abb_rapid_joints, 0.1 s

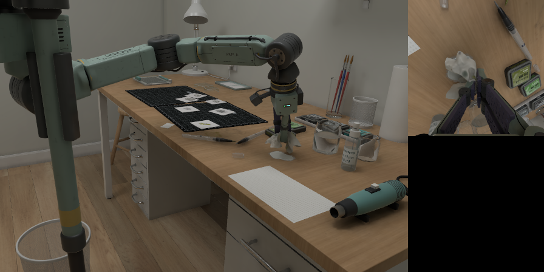R joints 32 102 87 82 -83 -97 -39, 459 -578 794, 31 -9 -95, 92 29 27, 2. Torso joints 497. Camera -454 -579 1101, 91 23 -34, 25 -97 4
MoveAbsJ [32.1,102.2,87.2,82.2,-83.2,-97.0,-39.1], vmax, fine, tool0;
g_MoveTo 1.9;
Set_torso [496.6];

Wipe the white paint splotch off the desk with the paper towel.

MoveAbsJ [32.1,102.1,87.1,82.1,-83.2,-96.9,-39.0], vmax, fine, tool0;
g_MoveTo 4.9;
